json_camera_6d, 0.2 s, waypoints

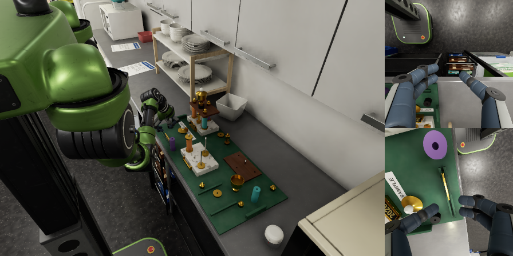R -142 6 1238, -8 72 69, -93 19 -31, 33, tips 0 -26 130, 12 24 131, -12 24 131. L -373 -102 1284, 0 78 62, -38 -57 73, 40, tips 0 29 145, 12 -28 146, -12 -28 147. Base. Camera 1856, -1 -78 -62
{"right": {"position": [-0.142, 0.006, 1.238], "rotation": [0.353, 0.669, -0.654, -0.932, 0.194, -0.305], "gripper": 0.033, "thumb": [0.000, -0.026, 0.130], "index": [0.012, 0.024, 0.131], "middle": [-0.012, 0.024, 0.131]}, "left": {"position": [-0.373, -0.102, 1.284], "rotation": [-0.925, 0.238, -0.297, -0.381, -0.573, 0.726], "gripper": 0.040, "thumb": [0.000, 0.029, 0.145], "index": [0.012, -0.028, 0.146], "middle": [-0.012, -0.028, 0.147]}, "base": [0.000, 0.000, 0.000]}

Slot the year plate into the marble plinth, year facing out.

{"right": {"position": [-0.136, 0.017, 1.233], "rotation": [0.458, 0.550, -0.699, -0.889, 0.287, -0.356], "gripper": 0.032, "thumb": [0.000, -0.025, 0.130], "index": [0.012, 0.024, 0.131], "middle": [-0.012, 0.025, 0.131]}, "left": {"position": [-0.373, -0.102, 1.284], "rotation": [-0.925, 0.238, -0.297, -0.381, -0.573, 0.726], "gripper": 0.040, "thumb": [0.000, 0.028, 0.145], "index": [0.012, -0.028, 0.146], "middle": [-0.012, -0.028, 0.147]}, "base": [0.000, 0.000, 0.000]}
